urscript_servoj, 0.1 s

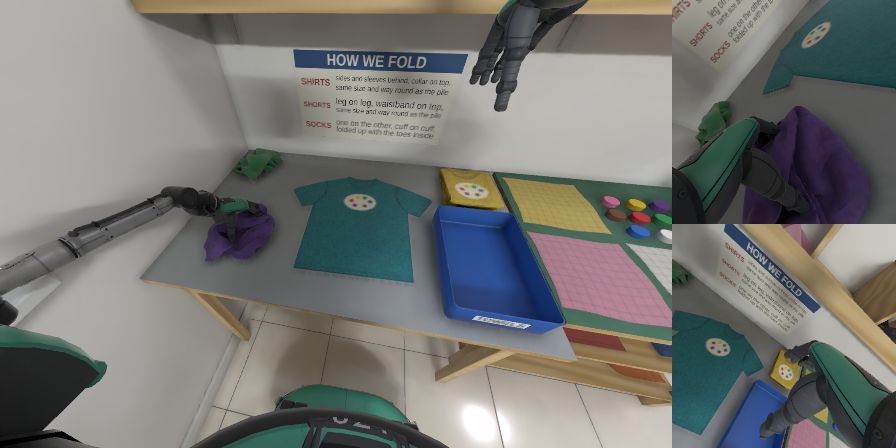R joints 106 45 -69 98 -108 95 -131, 536 -161 437, 0 0 -100, 100 0 0, 96, tips 15 -12 123, 21 106 124, 4 106 125, -13 107 122, -28 104 102. L joints 39 64 -50 83 81 -40 -17, 538 370 25, 0 0 -100, -91 42 0, 96, tips 15 12 123, 21 -106 124, 4 -106 125, -13 -107 122, -28 -104 102. Torso joints 282. Base. Head 9 43. Camera 119 12 555, 66 11 -74, 15 -99 -1
servoj([1.8528, 0.7799, -1.2053, 1.7139, -1.8768, 1.6524, -2.2784]) # right
rq_move(0) # right
set_thumb([0.015, -0.012, 0.123]) # right
set_index([0.021, 0.106, 0.124]) # right
set_middle([0.004, 0.106, 0.125]) # right
set_ring([-0.013, 0.107, 0.122]) # right
set_little([-0.028, 0.104, 0.102]) # right
servoj([0.6890, 1.1126, -0.8702, 1.4440, 1.4075, -0.6968, -0.3028]) # left
rq_move(0) # left
set_thumb([0.015, 0.012, 0.123]) # left
set_index([0.021, -0.106, 0.124]) # left
set_middle([0.004, -0.106, 0.125]) # left
set_ring([-0.013, -0.107, 0.122]) # left
set_little([-0.028, -0.104, 0.102]) # left
set_torso([0.282])
set_base([0.000, 0.000, 0.0000])
set_head([0.1514, 0.7511])

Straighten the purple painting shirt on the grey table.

servoj([1.8529, 0.7789, -1.2055, 1.7127, -1.8769, 1.6525, -2.2787]) # right
servoj([0.6880, 1.1129, -0.8712, 1.4444, 1.4045, -0.6940, -0.3012]) # left
set_thumb([0.015, 0.008, 0.124]) # left
set_index([0.021, -0.102, 0.125]) # left
set_middle([0.004, -0.102, 0.125]) # left
set_ring([-0.013, -0.103, 0.122]) # left
set_little([-0.028, -0.102, 0.104]) # left
set_base([0.000, 0.000, -0.0002])
set_head([0.1490, 0.7503])
